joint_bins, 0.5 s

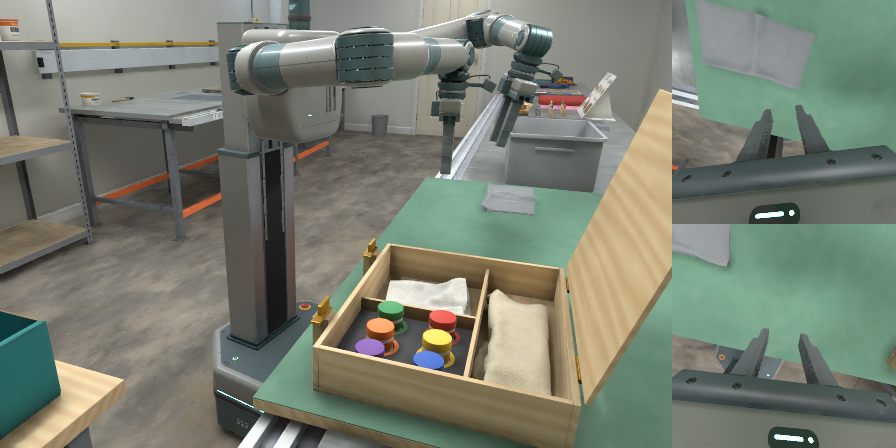R joints 96 25 -91 111 -84 89 -111, 529 -55 153, 0 0 -100, 30 -95 0, 50. L joints 107 31 -106 91 -63 88 -89, 597 157 192, -22 -4 -97, 56 -82 -9, 39. Torso joints 667. Base. Camera 929 -1235 447, -49 80 -35, 85 52 1

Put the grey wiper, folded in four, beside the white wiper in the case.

128 128 128 128 128 128 128 100 131 122 114 117 128 118 185 78 128 128 128 128
